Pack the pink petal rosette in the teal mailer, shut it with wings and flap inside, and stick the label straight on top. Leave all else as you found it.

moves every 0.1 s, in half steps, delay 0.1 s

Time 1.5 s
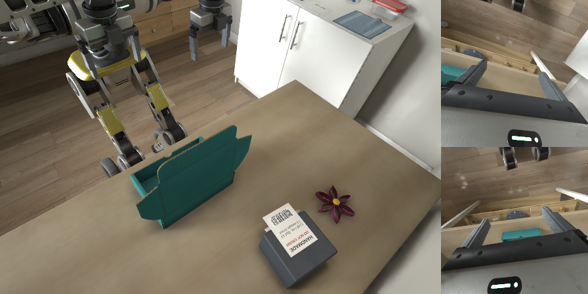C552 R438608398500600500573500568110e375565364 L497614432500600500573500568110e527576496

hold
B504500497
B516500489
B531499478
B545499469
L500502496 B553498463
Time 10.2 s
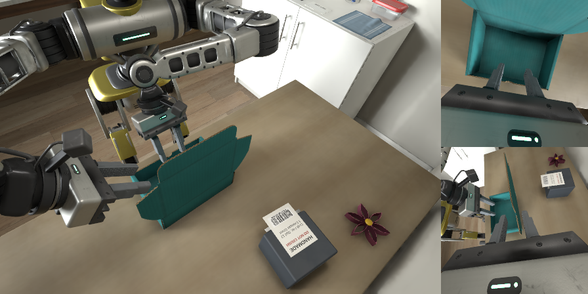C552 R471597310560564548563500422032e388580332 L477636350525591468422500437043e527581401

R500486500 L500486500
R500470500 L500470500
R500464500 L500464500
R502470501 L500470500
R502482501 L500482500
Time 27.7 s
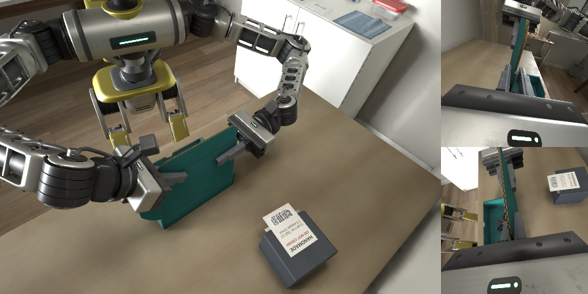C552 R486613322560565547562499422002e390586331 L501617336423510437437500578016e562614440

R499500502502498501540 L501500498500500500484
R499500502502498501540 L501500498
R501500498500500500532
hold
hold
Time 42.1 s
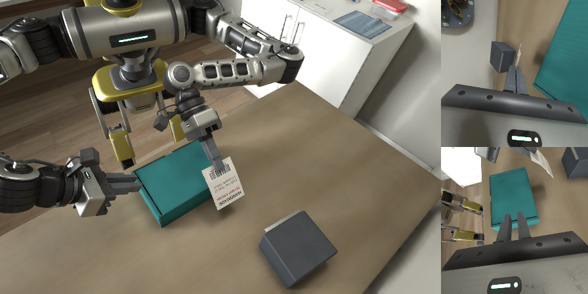C552 R461628325562564545560497420013e363591335 L499625337545562436464579551000e540593396

L418496536503496502500e432428458
L440498529e445450471
L461498518502498501500e464468482
L479500511e479484492
L492500502e492494497
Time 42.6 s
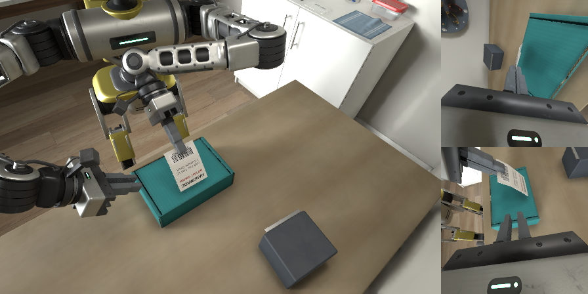C552 R461628325562564545560497420013e363591335 L482624345546564438462577551000e527581389

hold
L500500500
hold
R505504503 L500508500e500496500
R514510508 L497522501e494490499
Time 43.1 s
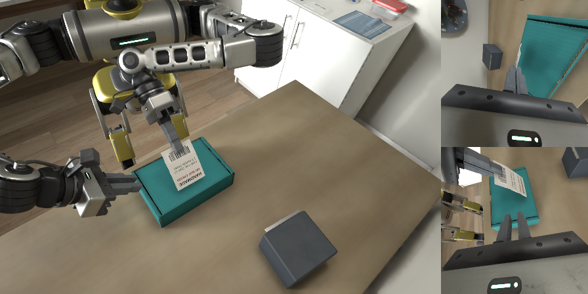C552 R461628325562564544560497420013e363591335 L482625345546564438462577551000e527580389

R527518521 L494534506e488486497
R544526535 L490542513e481488493
R558530543 L487546518e476490490
R565530547 L487548518e474490489
R560532544 L489544514e476490490
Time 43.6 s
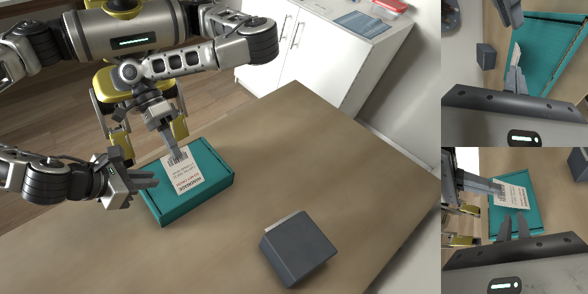C552 R472634333562564545560497420013e372592332 L479635348546564438462577551000e521577387

R548532537 L494532510e481494493
R534532526 L497518505e490496496
R518528513 L499508502e494496499
R507522507
R502518501
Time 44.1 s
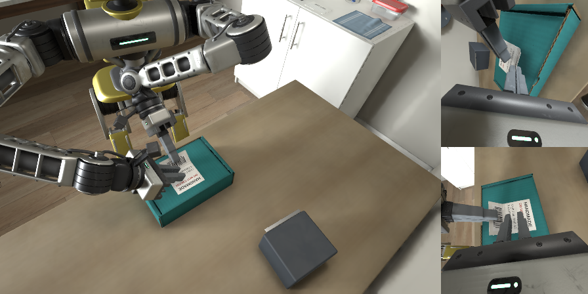C552 R482642341562564545560498420013e378595331 L478642350546564438462577551000e518576386

R500514500 L500498500502500501510
R498514499 L500498500499500502509
R497516501 L498496503501500503508
L493494507508500505500
R497516501 L489490514516500512500
